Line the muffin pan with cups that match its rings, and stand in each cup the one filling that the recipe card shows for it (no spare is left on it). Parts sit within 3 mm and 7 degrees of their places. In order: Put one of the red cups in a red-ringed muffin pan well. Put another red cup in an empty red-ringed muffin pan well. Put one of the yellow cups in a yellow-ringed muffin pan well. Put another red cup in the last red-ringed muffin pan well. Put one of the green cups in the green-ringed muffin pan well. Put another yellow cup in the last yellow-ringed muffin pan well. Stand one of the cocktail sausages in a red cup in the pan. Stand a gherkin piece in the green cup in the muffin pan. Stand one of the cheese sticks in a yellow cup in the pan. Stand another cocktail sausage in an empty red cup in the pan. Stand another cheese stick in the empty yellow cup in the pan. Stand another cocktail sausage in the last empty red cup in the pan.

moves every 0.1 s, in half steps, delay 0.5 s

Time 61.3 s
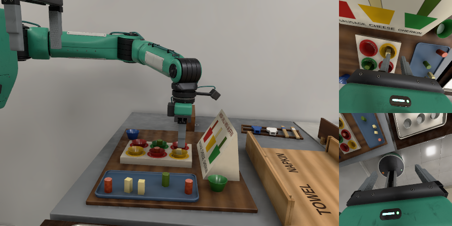C515 R438511390500600500482500402110e398478310 L513580453500600500495500400030e464514531

L505504420
L503504442498498499500
L500508466
L500510487
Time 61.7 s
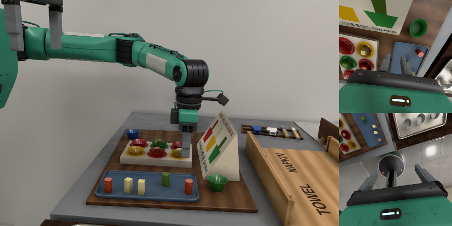C515 R438511389500600500482500402110e398478310 L515580432500600500497500400030e466515510

L498508499
hold
hold
L499498502
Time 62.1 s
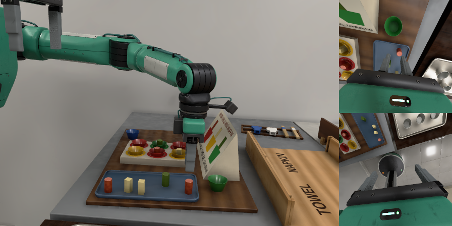C515 R438511389500600500482500402110e398478310 L517581415499600500499500400030e464517491

hold
hold
hold
hold
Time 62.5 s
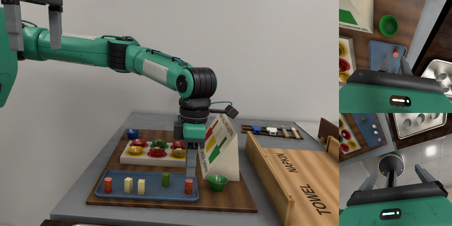C515 R438511389500600500482500402110e398478310 L517583413500600500499500400030e463518489

L496498505
hold
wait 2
L497514503
L497528503500500500497
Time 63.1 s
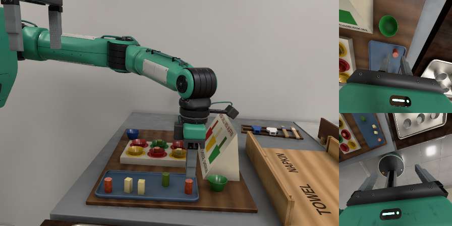C515 R438511389500600500482500402110e398478310 L517583413500600500499500400030e463518488

L497530503
L497522503500500500497
hold
L497500503500500500497
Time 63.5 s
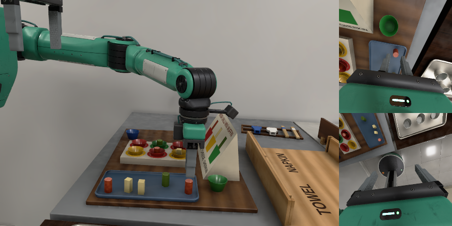C515 R438511389500600500482500402110e398478310 L517583413500600500499500400030e463518489

hold
L499498502498500499497
hold
L497498503500500500497
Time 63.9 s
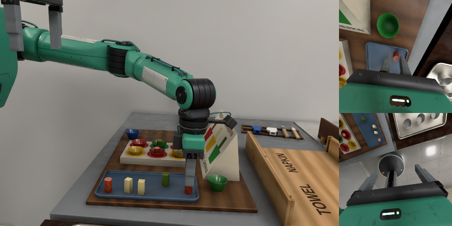C515 R438511389500600500482500402110e398478310 L517589414500600500499500400024e463522488

hold
hold
L499484502e501488490
L499468504
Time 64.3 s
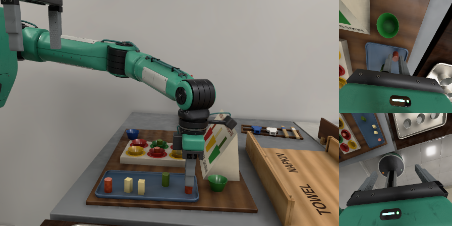C515 R438511389500600500482500402110e398478310 L517589413500600500499500400019e463522488

L497446519
L494436537
L494450569
Re503504500 L494472593e510482593
